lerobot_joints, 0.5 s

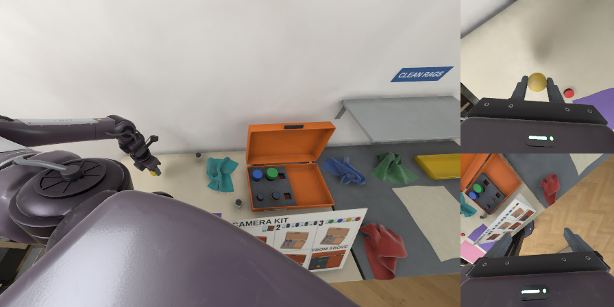R joints 2 146 16 107 -83 58 118, 380 -342 537, 0 0 -100, 0 -100 0, 110. L joints 69 106 -108 106 -52 -4 91, 233 533 91, 0 1 -100, 7 -100 -1, 39. Torso joints 834. Base. Head 32 54. Camera 115 40 735, 50 30 -81, 52 -85 0
{"right_j1.pos": 2.2, "right_j2.pos": 145.8, "right_j3.pos": 16.2, "right_j4.pos": 107.4, "right_j5.pos": -83.4, "right_j6.pos": 57.9, "right_j7.pos": 118.4, "right_grip.pos": 100, "left_j1.pos": 68.7, "left_j2.pos": 106.0, "left_j3.pos": -107.6, "left_j4.pos": 105.8, "left_j5.pos": -51.8, "left_j6.pos": -4.5, "left_j7.pos": 91.3, "left_grip.pos": 35, "t1.pos": 834.4, "forward.pos": 0.0, "left.pos": 0.0, "turn_left.pos": 0.0, "pan.pos": 31.5, "tilt.pos": 54.4}

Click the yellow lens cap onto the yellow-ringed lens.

{"right_j1.pos": 2.3, "right_j2.pos": 145.8, "right_j3.pos": 16.2, "right_j4.pos": 107.4, "right_j5.pos": -83.4, "right_j6.pos": 57.9, "right_j7.pos": 118.5, "right_grip.pos": 100, "left_j1.pos": 68.1, "left_j2.pos": 99.3, "left_j3.pos": -104.0, "left_j4.pos": 117.5, "left_j5.pos": -56.2, "left_j6.pos": -12.5, "left_j7.pos": 102.5, "left_grip.pos": 24, "t1.pos": 834.4, "forward.pos": 0.1, "left.pos": 0.0, "turn_left.pos": 0.0, "pan.pos": 31.4, "tilt.pos": 54.3}
